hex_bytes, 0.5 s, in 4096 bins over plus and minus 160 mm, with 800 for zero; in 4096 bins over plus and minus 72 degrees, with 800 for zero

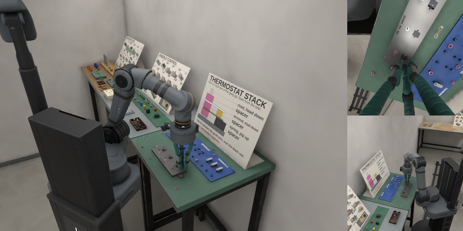R 29 688 824, 0 100 0, -15 0 99, 14. Base. Camera 713, -1 48 88, 100 1 0

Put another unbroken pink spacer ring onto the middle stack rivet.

84384069781081991CFFF800800800
